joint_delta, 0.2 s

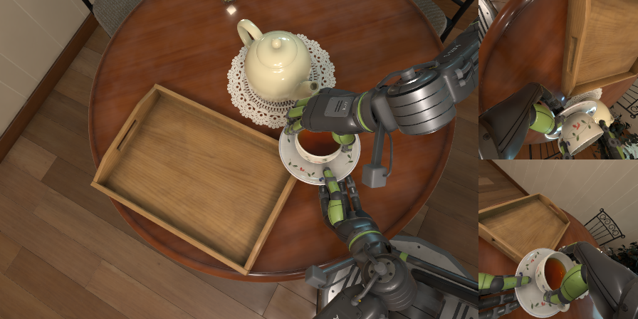R joints 69 54 -56 129 57 -93 59, 442 -188 154, 0 0 -100, 100 9 0, 87, tips 15 0 124, 21 106 124, 4 98 126, -12 96 122, -28 97 106. L joints 71 13 -96 122 19 -72 -116, 404 -143 102, 64 -76 0, -11 -9 99, 2, tips 15 -35 124, 20 -53 125, 5 -51 124, -12 -47 122, -27 -50 109. Torso joints 298. Camera 398 38 775, 24 -19 -95, -87 -48 -12

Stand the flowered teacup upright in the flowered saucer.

R500500499500500499500501t500497500i501499500m500504500r500504500l500503499 L499501500501493500502498t499480492i500514494m500508496r500501500l500500500
